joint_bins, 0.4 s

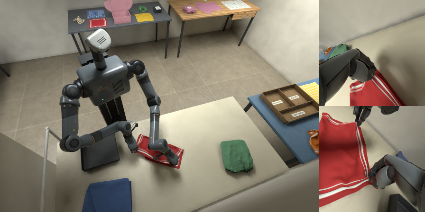R joints 57 40 -107 117 10 -81 123, 410 -25 57, -1 0 -100, 99 -13 -1, 0, tips 17 47 120, 25 58 125, 6 56 124, -13 52 121. L joints 32 14 -39 67 -4 -69 72, 667 137 64, 0 0 -100, -89 -45 0, 0, tips 19 -48 120, 24 -58 125, 6 -52 123, -14 -43 56. Torso joints 769. Base. Camera 869 -169 1252, -46 36 -81, 57 82 4

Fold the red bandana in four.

132 124 133 139 135 117 123 0 128 128 128 128 128 128 128 128 128 128 128 128 114 143 138 167 132 110 116 0 128 128 128 128 128 128 128 128 128 128 128 128 128 128 128 128
